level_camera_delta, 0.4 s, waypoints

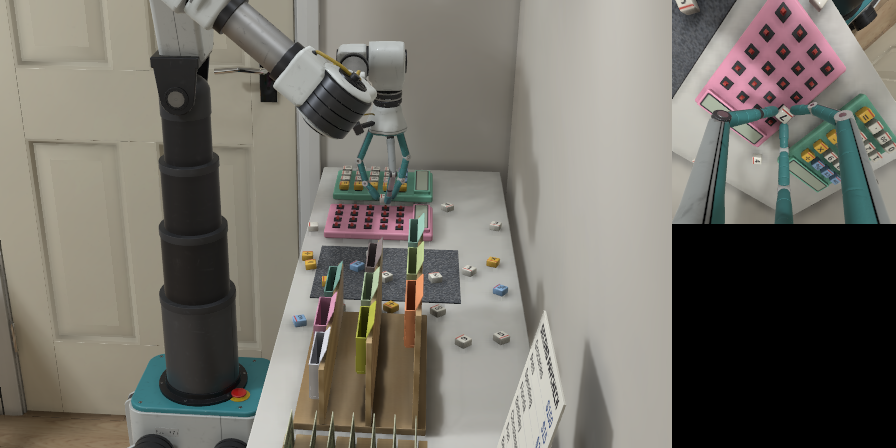R 102 804 1923, 0 100 1, -18 -1 98, 22, tips 0 -17 199, 16 8 199, -16 9 200. Base. Camera 853, 0 41 91, 100 0 0

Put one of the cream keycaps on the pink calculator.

R500505498499499500485t500502499i497498499m503498499 B500500500
